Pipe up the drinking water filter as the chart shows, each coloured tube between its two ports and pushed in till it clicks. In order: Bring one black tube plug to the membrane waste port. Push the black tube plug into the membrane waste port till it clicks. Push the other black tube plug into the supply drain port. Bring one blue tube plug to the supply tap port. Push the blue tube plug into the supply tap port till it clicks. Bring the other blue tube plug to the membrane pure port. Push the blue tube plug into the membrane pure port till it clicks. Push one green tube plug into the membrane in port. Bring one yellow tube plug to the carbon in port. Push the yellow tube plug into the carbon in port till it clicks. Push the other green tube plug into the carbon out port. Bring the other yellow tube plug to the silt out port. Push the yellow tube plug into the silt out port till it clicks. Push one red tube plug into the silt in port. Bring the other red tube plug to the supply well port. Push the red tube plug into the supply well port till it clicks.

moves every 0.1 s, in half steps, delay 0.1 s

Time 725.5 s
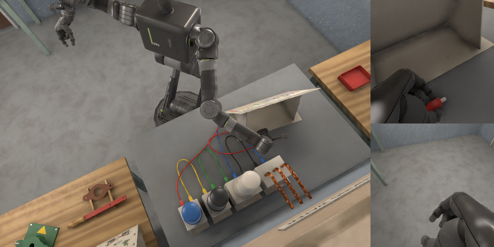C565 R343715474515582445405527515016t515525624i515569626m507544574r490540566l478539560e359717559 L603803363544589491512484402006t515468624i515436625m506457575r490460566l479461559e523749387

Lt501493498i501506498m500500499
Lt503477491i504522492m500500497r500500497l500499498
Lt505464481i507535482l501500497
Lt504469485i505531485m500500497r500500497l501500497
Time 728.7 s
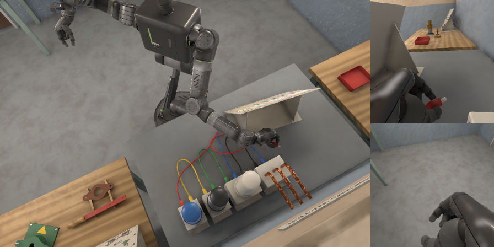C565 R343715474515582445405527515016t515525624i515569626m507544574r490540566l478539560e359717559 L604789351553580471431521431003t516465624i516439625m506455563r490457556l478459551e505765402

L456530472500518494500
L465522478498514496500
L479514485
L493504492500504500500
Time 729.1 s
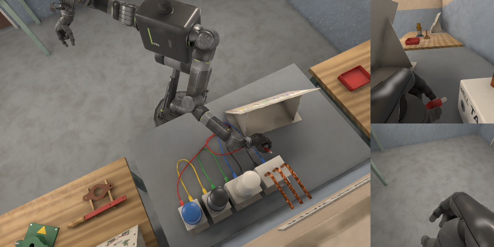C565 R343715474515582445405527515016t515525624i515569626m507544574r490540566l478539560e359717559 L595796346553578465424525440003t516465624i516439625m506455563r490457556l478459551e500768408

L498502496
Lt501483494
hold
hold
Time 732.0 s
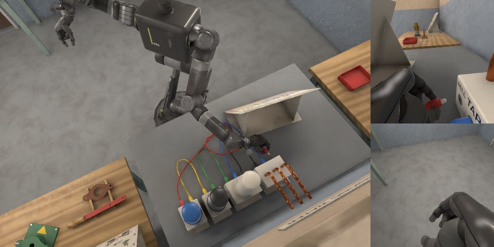C565 R343715474515582445405527515016t515525624i515569626m507544574r490540566l478539560e359717559 L594796345552578464423525441003t514465623i516439625m506455563r490457556l478459551e499768408

hold
hold
L504500498502508499500
L507500497504518498500e506516521
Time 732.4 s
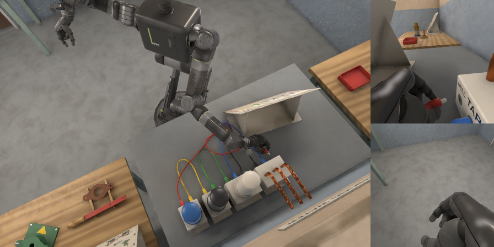C565 R343715474515582445405527515016t515525624i515569626m507544574r490540566l478539560e359717559 L594796345552578464423525441003t515465623i516439625m506455563r490457556l478459551e499768408

L509500494504524498500e515526531
L509500494504524498500e514524529
L509498494504524498500
L509498494506524498500
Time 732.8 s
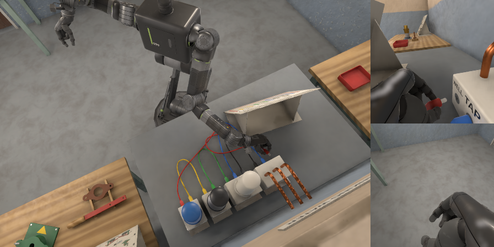C565 R343715474515582445405527515016t515525624i515569626m507544574r490540566l478539560e359717559 L595796344548578459416527452003t515465623i516439625m506455563r490457556l478459551e501772413

L509500494506522498500e517520526
L509502494506520498500e528524532
L507500495502514499500t501481493i503520492
L503498497500508500500t501482494i503519493
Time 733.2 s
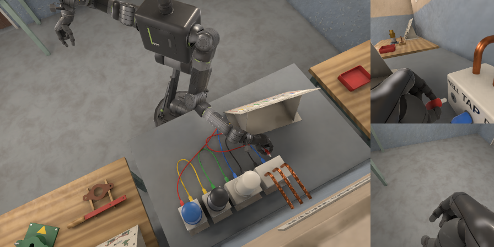C565 R343715474515582445405527515016t515525624i515569626m507544574r490540566l478539560e359717559 L597796343543579456411529466003t516465623i516439625m506455563r490457556l478459551e504775417

Lt501483494i503517493
hold
hold
hold
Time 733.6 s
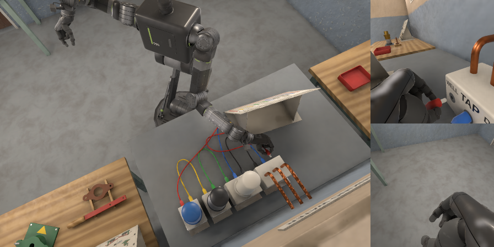C565 R343715474515582445405527515016t515525624i515569626m507544574r490540566l478539560e359717559 L597796343541579454409530469003t515465624i516439624m506455563r490457556l478459551e505776419

hold
L501502497
hold
L501502497
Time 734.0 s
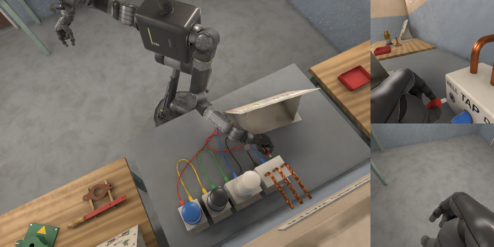C565 R343715474515582445405527515016t515525624i515569626m507544574r490540566l478539560e359717559 L597796343541579454409529469003t515465624i516439624m506455563r490457556l478459551e505776419

hold
hold
hold
hold
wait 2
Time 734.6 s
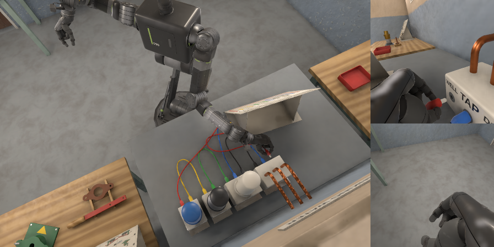C565 R343715474515582445405527515016t515525624i515569626m507544574r490540566l478539560e359717559 L597796343541579454410529469003t515465624i516439624m506455563r490457556l478459551e505776419

hold
hold
hold
hold
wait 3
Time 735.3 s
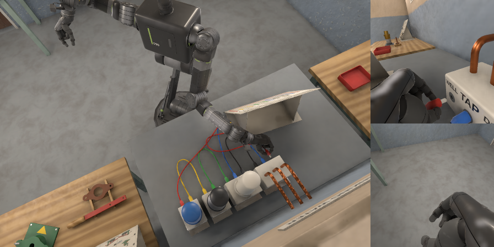C565 R343715474515582445405527515016t515525624i515569626m507544574r490540566l478539560e359717559 L597796343541579454410529469003t515465624i516439624m506455563r490457556l478459551e505776419

hold
hold
hold
hold
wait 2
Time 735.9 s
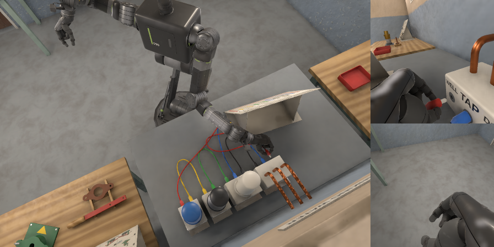C565 R343715474515582445405527515016t515525624i515569626m507544574r490540566l478539560e359717559 L597796343541579454410529469003t515465624i516439624m506455563r490457556l478459551e505776419

hold
hold
hold
hold
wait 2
